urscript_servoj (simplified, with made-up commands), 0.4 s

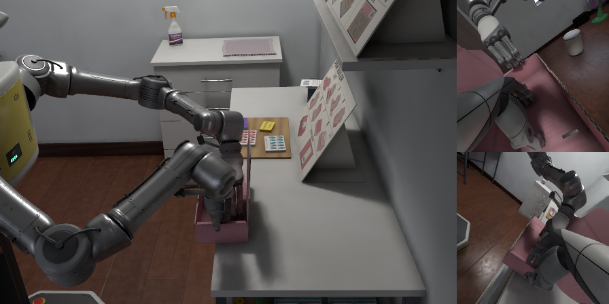R joints 55 41 -39 91 92 -80 -42, 664 -131 881, 2 1 -100, -3 100 1, 21, tips 15 32 134, 25 70 135, 6 67 134, -11 70 131. L joints 63 36 -59 86 89 -60 -31, 682 38 818, 0 -1 -100, -11 99 -1, 73, tips 11 -6 133, 24 -95 135, 6 -96 134, -11 -97 131. Torso joints 653. Base. Camera 786 -1175 1659, -7 87 -48, 100 5 -5
right: servoj([0.9658, 0.7210, -0.6723, 1.5963, 1.6051, -1.3960, -0.7347])
right: rq_move(204)
right: set_thumb([0.015, 0.032, 0.134])
right: set_index([0.025, 0.070, 0.135])
right: set_middle([0.006, 0.067, 0.134])
right: set_ring([-0.011, 0.070, 0.131])
left: servoj([1.0971, 0.6305, -1.0290, 1.4950, 1.5616, -1.0478, -0.5456])
left: rq_move(76)
left: set_thumb([0.011, -0.006, 0.133])
left: set_index([0.024, -0.095, 0.135])
left: set_middle([0.006, -0.096, 0.134])
left: set_ring([-0.011, -0.097, 0.131])
set_torso([0.653])
set_base([0.000, 0.000, 0.0000])

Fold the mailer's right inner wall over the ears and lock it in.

right: servoj([0.9714, 0.7467, -0.6912, 1.6698, 1.5541, -1.3484, -0.5627])
right: rq_move(120)
right: set_thumb([0.013, 0.017, 0.134])
right: set_index([0.025, 0.084, 0.135])
right: set_middle([0.006, 0.099, 0.137])
right: set_ring([-0.011, 0.085, 0.131])
left: servoj([1.1184, 0.6779, -0.9890, 1.5709, 1.5795, -1.0720, -0.4364])
left: rq_move(252)
left: set_thumb([0.017, -0.058, 0.122])
left: set_index([0.023, -0.061, 0.130])
left: set_middle([0.006, -0.073, 0.133])
left: set_ring([-0.011, -0.084, 0.131])
set_base([0.000, 0.000, -0.0001])
